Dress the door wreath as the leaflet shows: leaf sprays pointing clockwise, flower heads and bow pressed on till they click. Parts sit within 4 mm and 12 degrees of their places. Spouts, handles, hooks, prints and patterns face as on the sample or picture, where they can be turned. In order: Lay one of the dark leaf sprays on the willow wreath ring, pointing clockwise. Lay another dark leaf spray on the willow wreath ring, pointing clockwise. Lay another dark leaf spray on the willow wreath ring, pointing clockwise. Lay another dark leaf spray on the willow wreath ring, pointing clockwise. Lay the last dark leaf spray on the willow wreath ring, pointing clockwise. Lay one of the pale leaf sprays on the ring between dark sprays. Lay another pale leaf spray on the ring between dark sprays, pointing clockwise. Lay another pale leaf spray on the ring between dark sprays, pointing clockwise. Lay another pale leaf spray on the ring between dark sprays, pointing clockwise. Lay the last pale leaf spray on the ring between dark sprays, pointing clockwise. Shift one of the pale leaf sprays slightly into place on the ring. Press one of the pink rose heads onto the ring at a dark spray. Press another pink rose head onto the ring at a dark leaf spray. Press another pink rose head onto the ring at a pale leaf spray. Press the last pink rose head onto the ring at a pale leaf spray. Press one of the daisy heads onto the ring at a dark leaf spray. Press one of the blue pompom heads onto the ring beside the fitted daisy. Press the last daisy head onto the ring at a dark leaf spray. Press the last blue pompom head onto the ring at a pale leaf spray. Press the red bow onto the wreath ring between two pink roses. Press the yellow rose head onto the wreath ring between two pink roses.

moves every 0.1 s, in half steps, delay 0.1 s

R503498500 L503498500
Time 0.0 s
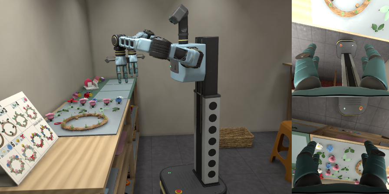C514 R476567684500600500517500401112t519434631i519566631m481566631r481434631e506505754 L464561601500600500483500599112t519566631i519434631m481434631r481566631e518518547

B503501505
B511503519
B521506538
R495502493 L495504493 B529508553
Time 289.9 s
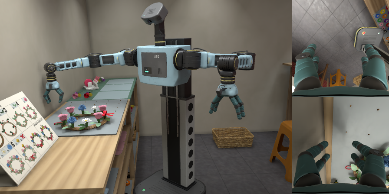C514 R344600640500600500600500510057t519464631i519536631m481536631r481464631e412541681 L587588504500600500427500568112t519566631i519434631m481434631r481566631e630541570

B552546515
B550545515
B548542514
B544539513
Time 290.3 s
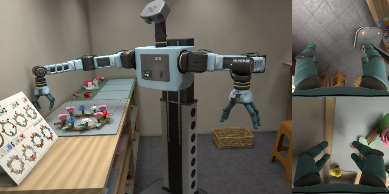C514 R343600602500600500599500514057t519464631i519536631m481536631r481464631e409541647 L592589477500600500424500565112t519566631i519434631m481434631r481566631e632541545

R502498504 B540535511
B534530510
B528524508
B521518506
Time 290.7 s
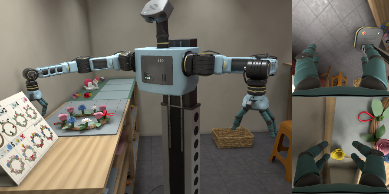C514 R343600574500600500598500518057t519464631i519536631m481536631r481464631e407541620 L596589457500600500422500563112t519566631i519434631m481434631r481566631e634541526

B514512504
B506505502
hold
hold
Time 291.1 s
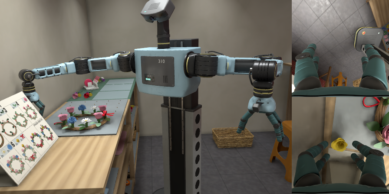C514 R344600566500600500598500519057t519464631i519536631m481536631r481464631e407541610 L597589451500600500421500562112t519566631i519434631m481434631r481566631e635541519

hold
hold
hold
hold
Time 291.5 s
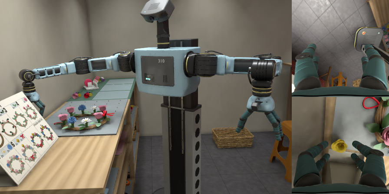C514 R343600567500600500598500519057t519464631i519536631m481536631r481464631e407541610 L597588452500600500421500562112t519566631i519434631m481434631r481566631e635541519

hold
hold
R501504501
R501508501
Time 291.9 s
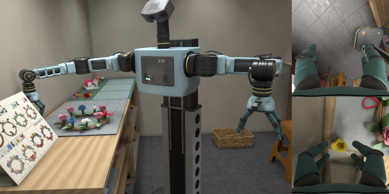C514 R344600567500600500598500519057t519464631i519536631m481536631r481464631e407541610 L597588452500600500421500562112t519566631i519434631m481434631r481566631e635541519

R501510501
R501510501
R501508501
hold
